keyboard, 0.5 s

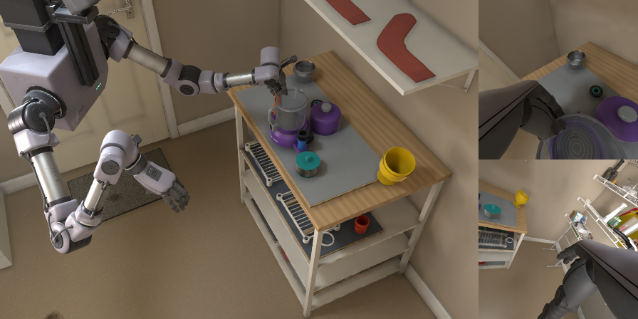R -258 1099 835, 0 100 0, 96 0 -28, 96, tips 15 -12 123, 26 105 124, 5 106 125, -16 106 122, -40 102 103. L 127 1255 1456, 36 90 -22, 23 -32 -92, 0, tips 15 -40 124, 21 -54 125, 5 -54 125, -11 -49 121, -29 -51 110. Base. Camera 1464, -3 75 66, 100 4 0

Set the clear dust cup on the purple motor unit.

L> a1 r33 s3 i1 e1 z5 thumb -1 12 3 index 0 -7 1 middle 0 -7 1 ring 0 -5 0 little -1 -5 0
